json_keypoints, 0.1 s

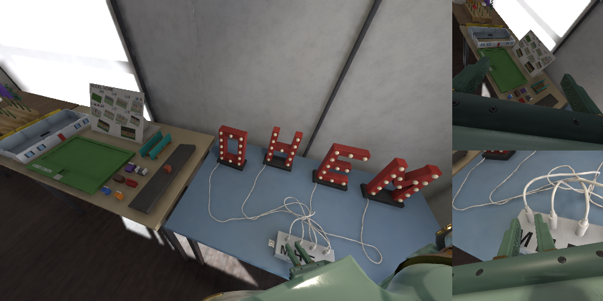R 202 -283 78, 89 -10 -43, -12 -99 0, 22. L 362 445 616, 95 10 -29, 18 -96 23, 110. Base. Head -17 44. Camera 108 -24 686, 68 -21 -70, -29 -96 0
{"right": {"points": [94.8, -270.9, 129.9, 204.6, -262.3, 77.7, 199.7, -304.3, 77.7]}, "left": {"points": [248.3, 432.5, 650.7, 373.9, 382.8, 631.0, 351.0, 507.1, 600.6]}, "base": [0.0, 0.0, 0.000], "head": [-0.298, 0.774]}

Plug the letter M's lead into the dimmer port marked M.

{"right": {"points": [84.8, -280.3, 140.6, 192.8, -259.1, 88.3, 192.9, -301.3, 88.3]}, "left": {"points": [248.5, 432.2, 650.7, 374.1, 382.5, 630.9, 351.2, 506.8, 600.6]}, "base": [0.1, -0.1, 0.000], "head": [-0.296, 0.774]}
